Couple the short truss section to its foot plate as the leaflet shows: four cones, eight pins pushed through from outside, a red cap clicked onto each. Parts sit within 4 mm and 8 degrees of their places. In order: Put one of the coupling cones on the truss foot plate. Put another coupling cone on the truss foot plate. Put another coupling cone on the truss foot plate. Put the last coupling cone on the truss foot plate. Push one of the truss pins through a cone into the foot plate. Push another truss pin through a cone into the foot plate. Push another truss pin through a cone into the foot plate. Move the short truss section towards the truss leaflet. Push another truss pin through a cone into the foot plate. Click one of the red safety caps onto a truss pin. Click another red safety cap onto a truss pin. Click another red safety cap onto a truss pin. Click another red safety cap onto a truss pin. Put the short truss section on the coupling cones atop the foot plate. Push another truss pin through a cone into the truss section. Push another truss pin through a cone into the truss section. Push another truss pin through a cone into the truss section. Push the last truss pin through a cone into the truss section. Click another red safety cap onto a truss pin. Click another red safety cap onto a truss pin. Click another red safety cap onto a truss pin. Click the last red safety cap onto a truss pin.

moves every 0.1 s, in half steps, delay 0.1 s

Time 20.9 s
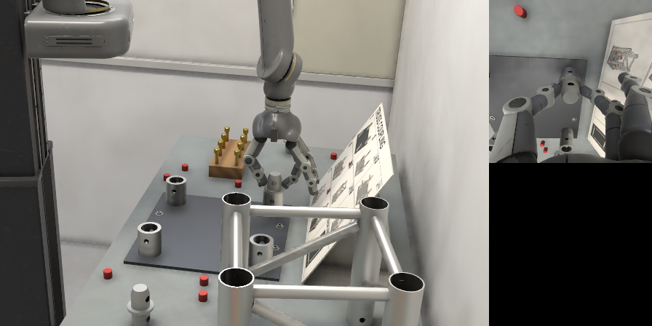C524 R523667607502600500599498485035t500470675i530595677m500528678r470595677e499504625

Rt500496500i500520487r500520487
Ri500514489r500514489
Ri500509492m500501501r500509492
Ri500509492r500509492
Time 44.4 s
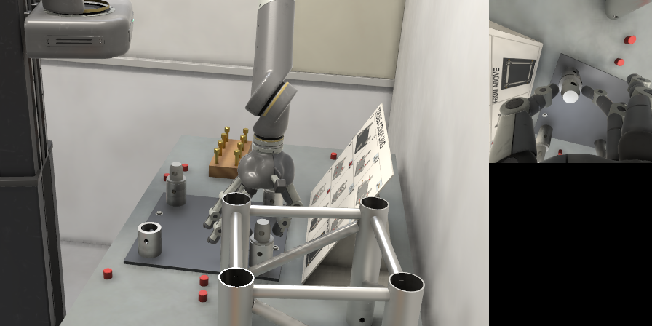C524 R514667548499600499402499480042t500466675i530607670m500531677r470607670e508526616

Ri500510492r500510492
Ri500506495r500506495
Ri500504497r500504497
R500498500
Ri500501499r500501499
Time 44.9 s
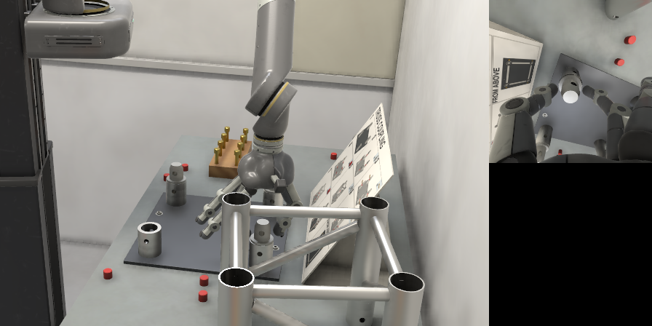C524 R514667548499600499402499480046t500464676i530624658m500533678r470624658e508526616

hold
hold
R498484499
R500466500t500496500m500504500
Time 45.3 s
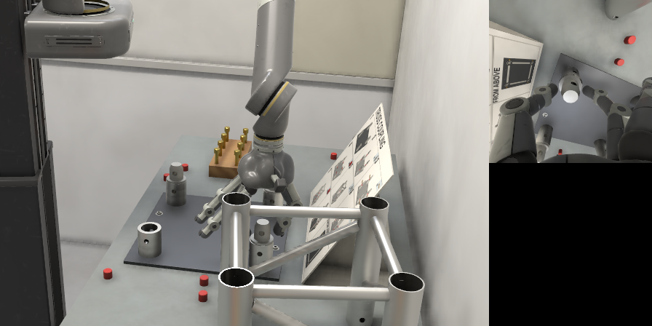C524 R514667548499600499402499480046t500464676i530624657m500533678r470624657e508526616

R502448505501502498500
R506440519503504499500m500504500
R516454550507506499500
R527476579511508497500
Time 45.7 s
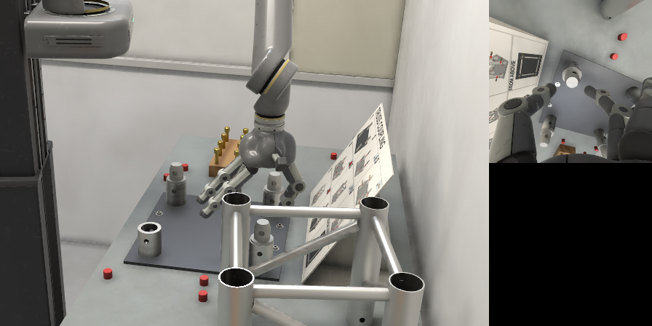C524 R515657550500600500402500482052t500461676i530625657m500537678r470625657e506517619

R534488596514510496500e482480549
R535488599514512496500
R535490599514512496500
R536492600514512496500
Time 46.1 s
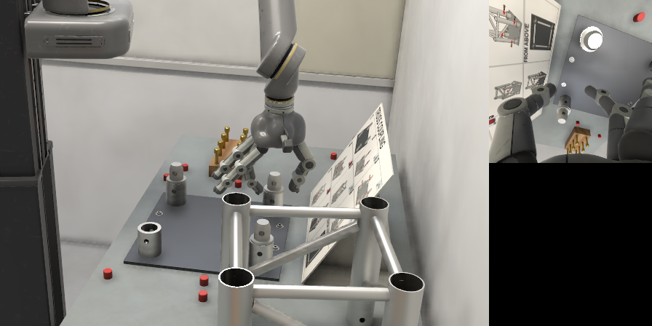C524 R522652572504599509401504491054t500460676i530625657m500537678r470625657e501511629

R539494599514512496500
R539494599514510496500
R542496598513510498500
R543498597513510498500
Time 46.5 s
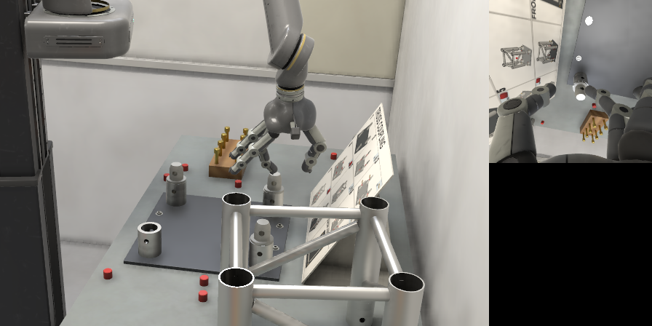C524 R530651592507598517400507499054t500460676i530625657m500537678r470625657e497508638

R545500596513508498500
R548500595513508498500
R548502595513508498500e488512534
R548502595511508497500
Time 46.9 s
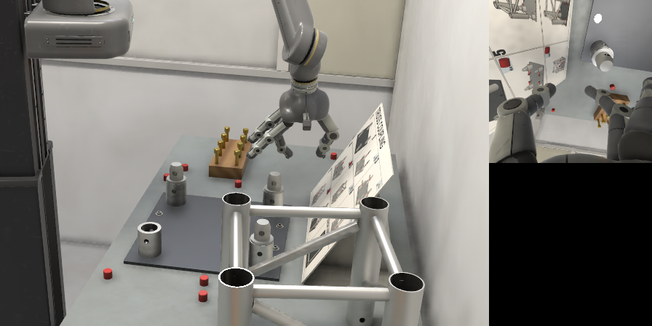C524 R541650616510596527401508508054t500460676i530625657m500537678r470625657e493508645

R549504593511508497500
R549502593513508498500
R550504591513510498500
R553506591513510498500
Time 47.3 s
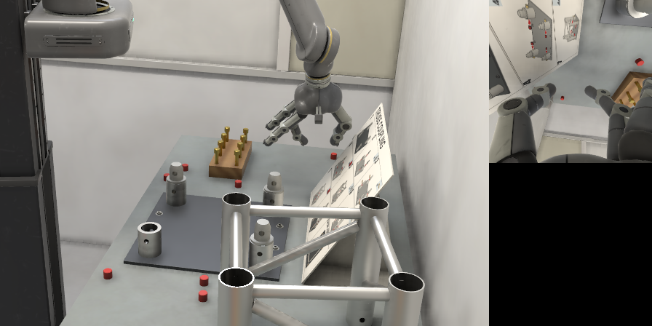C524 R552651638513593534402508515054t500460676i530625657m500537678r470625657e491512652

R554508593514510499500
R556508590514510499500
R556508588514510499500e503540515
R556510588515510497500
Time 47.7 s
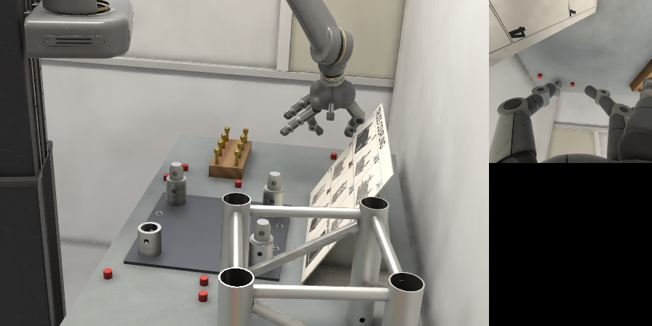C524 R564653658516589542403506524054t500460676i530625657m500537678r470625657e491518655

R556512588515510497500
R560512586517512498500
R561512584517512498500
R558514582517512498500
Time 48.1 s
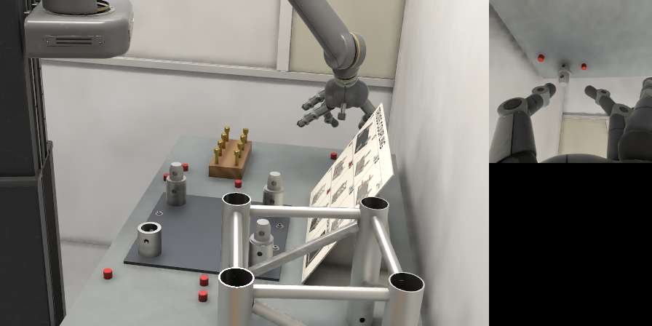C524 R577656678520584551405503532054t500460676i530625657m500537678r470625657e493528657

R546522566513510498500
R532528545510506499500
R517528523
R507524504
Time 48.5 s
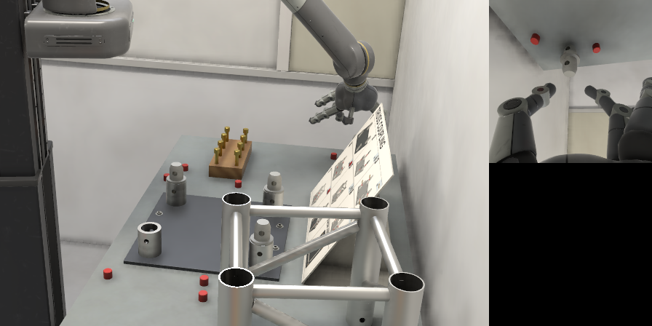C524 R586661692522579557407499538054t500460676i530625657m500537678r470625657e495540655

R500514496
hold
hold
hold
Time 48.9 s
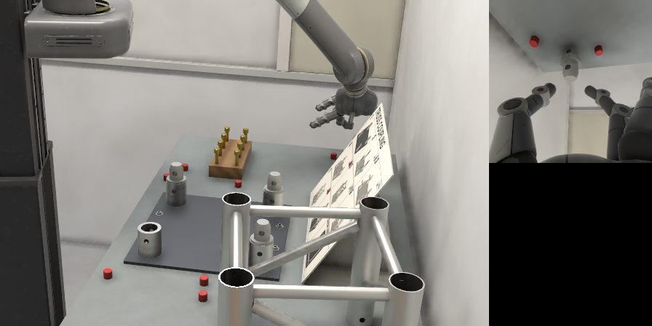C524 R586663692523579557407500538054t500460676i530625657m500537678r470625657e496543654

R500500500
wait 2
R500512500500496500500
R502526501500492500500e505536491
R502532501500492500500e502540492
R500532500
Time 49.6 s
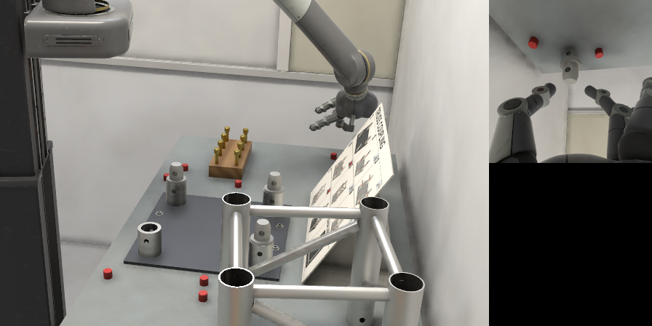C524 R586666692521579557406500535054t500460676i530625657m500537678r470625657e497547653

R498530499
R501528498t500504500m500495500
R501524498t500512500m500488500
R500518500t500512500m500487500
